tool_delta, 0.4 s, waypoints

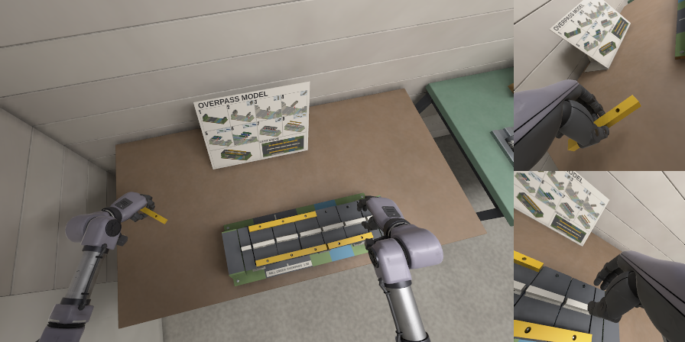R 330 727 133, 0 100 1, -1 -1 100, 30, tips 15 24 124, 22 69 125, 5 70 125, -11 40 66, -27 38 59. L -391 835 170, 0 100 0, -48 0 -88, 13, tips 15 -32 124, 22 -60 125, 5 -60 125, -12 -41 57, -27 -38 53. Base. Head 0 69. Camera 935, 0 93 36, 100 0 0

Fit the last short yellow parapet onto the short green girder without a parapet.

R500500500500500500501t500500500i500500500m500501500r500500500l500500500 L530493466501500466487t502482494i499511496m500508496r500500500l500500499 B500500500 E499500
